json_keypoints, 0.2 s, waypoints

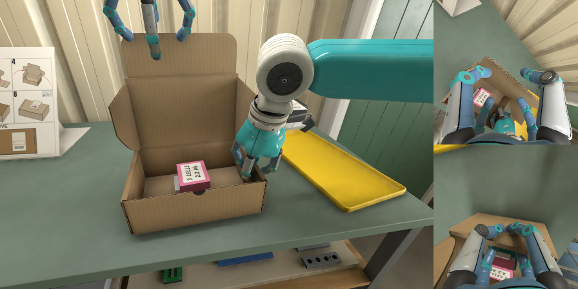R 477 -151 57, 27 2 -96, -73 66 -19, 12, tips 0 -11 123, 11 0 122, 0 14 123, -13 0 121. L 543 10 301, 62 2 -78, 78 0 62, 66, tips 0 40 123, 40 0 123, 0 -39 123, -39 0 123. Base. Head -11 30. Camera 165 -18 306, 85 -17 -50, -19 -98 0
{"right": {"points": [444.9, -153.2, 172.7, 488.6, -160.9, 60.1, 465.5, -140.2, 54.2], "thumb": [0.0, -11.1, 122.9], "index": [10.6, 0.0, 122.2], "middle": [0.0, 13.9, 122.5], "ring": [-12.8, 0.0, 121.1]}, "left": {"points": [468.2, 7.5, 394.7, 576.5, 9.7, 327.4, 509.1, 9.3, 274.0], "thumb": [0.0, 40.1, 122.9], "index": [39.6, 0.0, 123.4], "middle": [0.0, -39.3, 123.2], "ring": [-39.2, 0.0, 123.3]}, "base": [0.0, 0.0, 0.000], "head": [-0.193, 0.522]}

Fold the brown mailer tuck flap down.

{"right": {"points": [444.8, -153.0, 173.3, 484.1, -156.8, 59.6, 469.4, -143.8, 55.8], "thumb": [-1.0, 2.9, 115.0], "index": [-7.3, 3.0, 111.2], "middle": [-3.0, -8.1, 107.5], "ring": [6.3, 3.0, 109.1]}, "left": {"points": [460.5, 7.7, 361.1, 573.5, 10.2, 302.0, 509.5, 10.0, 243.3], "index": [40.2, 0.0, 123.4], "middle": [0.0, -40.2, 123.4], "ring": [-39.5, 0.0, 123.4]}, "base": [0.1, 0.0, 0.000]}
